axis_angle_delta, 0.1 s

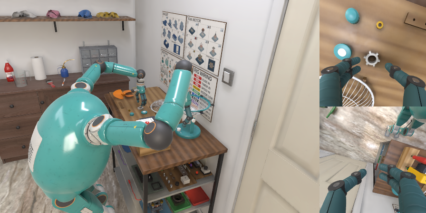R 362 -361 337, 1 0 -100, -20 98 -1, 28, tips 0 -23 146, 12 22 147, -12 22 146. L 545 404 63, 0 1 -100, -9 100 1, 56, tips 0 37 145, 12 -36 146, -12 -36 147. Base. Camera -154 -1028 821, 47 76 -44, 86 -51 3

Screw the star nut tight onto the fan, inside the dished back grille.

right position: 0.0 0.0 0.0; gripper: 2.8; thumb: 0.0 0.0 0.0; index: 0.0 0.0 0.0; middle: 0.0 0.0 0.0
left position: 0.1 0.0 -1.0; rotation: 0.00 0.00 -1.00 8.0; gripper: 5.6; index: 0.0 0.0 0.0; middle: 0.0 0.0 0.0
base: 0.0 0.0 0.0
